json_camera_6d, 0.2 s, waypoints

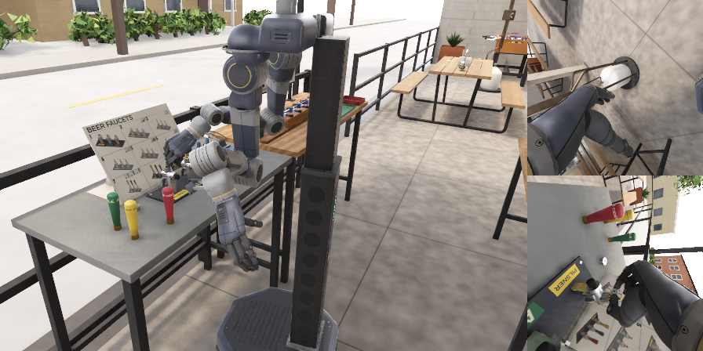R -340 -42 1406, -57 61 54, -39 38 -84, 3, tips 18 33 106, 19 59 107, 6 45 65, -10 42 58, -21 41 52. L -26 169 933, 67 54 51, 22 -80 56, 96, tips 15 12 123, 21 -106 124, 4 -106 125, -13 -107 122, -28 -104 102. Base. Camera 682, 3 -91 -42
{"right": {"position": [-0.340, -0.042, 1.406], "rotation": [0.718, 0.695, -0.026, -0.395, 0.376, -0.838], "gripper": 0.003, "thumb": [0.018, 0.033, 0.106], "index": [0.019, 0.059, 0.107], "middle": [0.006, 0.045, 0.065], "ring": [-0.010, 0.042, 0.058], "little": [-0.021, 0.041, 0.052]}, "left": {"position": [-0.026, 0.169, 0.933], "rotation": [-0.711, 0.261, 0.652, 0.222, -0.797, 0.562], "gripper": 0.096, "thumb": [0.015, 0.012, 0.123], "index": [0.021, -0.106, 0.124], "middle": [0.004, -0.106, 0.125], "ring": [-0.013, -0.107, 0.122], "little": [-0.028, -0.104, 0.102]}, "base": [0.000, 0.000, 0.000]}

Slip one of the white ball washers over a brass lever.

{"right": {"position": [-0.334, -0.042, 1.402], "rotation": [0.725, 0.684, -0.081, -0.426, 0.353, -0.833], "gripper": 0.000, "thumb": [0.018, 0.036, 0.105], "index": [0.019, 0.055, 0.106], "middle": [0.006, 0.045, 0.065], "ring": [-0.010, 0.042, 0.058], "little": [-0.021, 0.041, 0.052]}, "left": {"position": [-0.026, 0.169, 0.933], "rotation": [-0.712, 0.262, 0.652, 0.222, -0.796, 0.563], "gripper": 0.096, "thumb": [0.015, 0.012, 0.123], "index": [0.021, -0.106, 0.124], "middle": [0.004, -0.106, 0.125], "ring": [-0.013, -0.107, 0.122], "little": [-0.028, -0.104, 0.102]}, "base": [0.000, 0.000, 0.000]}
